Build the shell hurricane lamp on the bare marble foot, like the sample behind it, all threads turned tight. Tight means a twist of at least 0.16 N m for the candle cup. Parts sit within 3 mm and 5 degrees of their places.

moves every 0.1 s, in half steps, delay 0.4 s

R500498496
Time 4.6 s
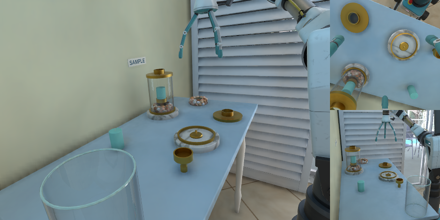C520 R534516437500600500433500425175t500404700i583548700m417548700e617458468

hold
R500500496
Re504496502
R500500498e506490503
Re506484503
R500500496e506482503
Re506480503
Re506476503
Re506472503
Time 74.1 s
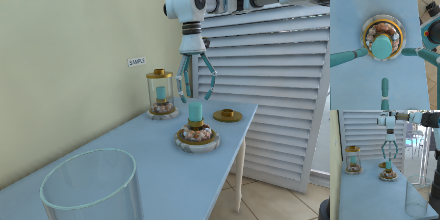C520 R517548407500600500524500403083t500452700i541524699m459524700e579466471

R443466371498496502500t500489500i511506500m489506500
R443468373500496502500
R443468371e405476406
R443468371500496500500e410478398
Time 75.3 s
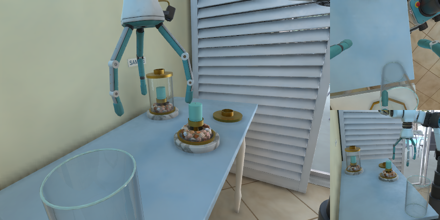C520 R485531345501600500530500405147t500420700i569540700m431540700e524451427

R446516382
R454532399500496502500
R469542430
R482542460
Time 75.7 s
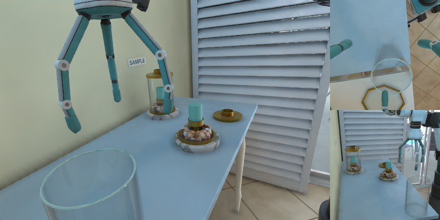C520 R474528323501600501532500405147t500420700i569540700m431540700e514451405

R494530485
hold
hold
hold
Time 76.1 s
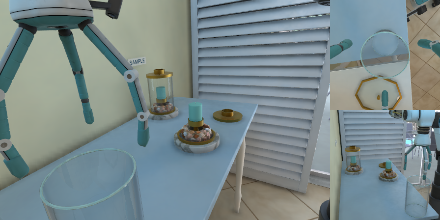C520 R466534308501600501534501406147t500420700i569540700m431540700e510455386

hold
R504514498
R504530498
R504552498
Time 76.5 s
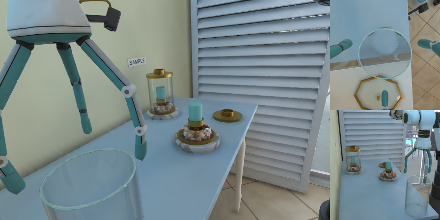C520 R466537307500600501534500406147t500420700i569540700m431540700e509457384

R502560498
R502558498
R502546498
R502528498
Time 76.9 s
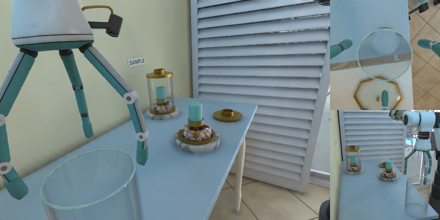C520 R466540307500600500534500406147t500420700i569540700m431540700e509458385

hold
hold
hold
hold
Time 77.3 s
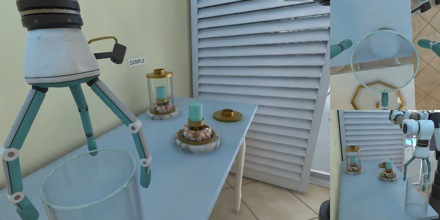C520 R466549307500600500534500406147t500420700i569540700m431540700e508463384

Rt500505500i496498500m504498500
Rt500511500i491495500m508495500
Rt500512500i490494500m509495500
Rt500512500i490494500m509495500
Rt500501500i499500500m502499500
Rt500509501i488493501m511494501
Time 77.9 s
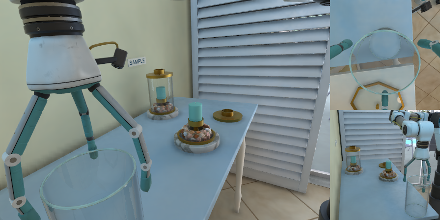C520 R466550307500600500534500406145t500422700i568539700m431539700e508464384

Rt500519501i475486501m524486501
Rt500528500i466480499m533481499
hold
R502496496
R504486498
R506468501
R514446520
R527428549
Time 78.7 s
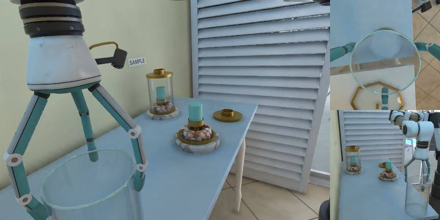C520 R466550307500600500534500406125t500432699i559535700m440535700e508464385

R540418581
R552418602
R557422611
R558428613
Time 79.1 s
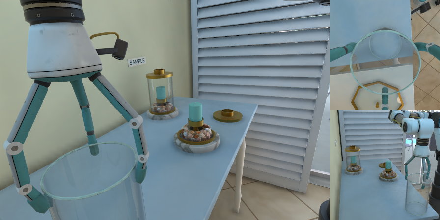C520 R467546309500600501534500406125t500432699i559535700m440535700e508462386

R560432613
R560434615
R560436615e564468613
R560436615t500525500i468479499e571474612
